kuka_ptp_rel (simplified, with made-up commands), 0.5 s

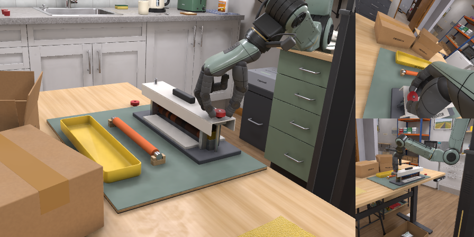R joints -49 1 109 -31 -90 54, 452 282 129, 0 -1 -100, 98 -19 0, 20, tips 20 36 148, 31 75 149, 8 75 149, -13 48 73. Torso joints 769. Base. Camera 714 1079 421, -19 -91 -36, -98 18 5

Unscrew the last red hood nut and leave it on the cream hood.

PTP_REL {A1 11.06, A2 -4.39, A3 4.88, A4 23.81, A5 13.89, A6 -41.29}
GRIP(4.8)
SET_thumb({thumb_x -0.4, thumb_y -0.8, thumb_z 0.6})
SET_index({index_x -0.5, index_y 0.3, index_z 0.5})
SET_middle({middle_x -0.8, middle_y -1.2, middle_z 0.3})
SET_ring({ring_x 0.0, ring_y 1.8, ring_z -3.9})
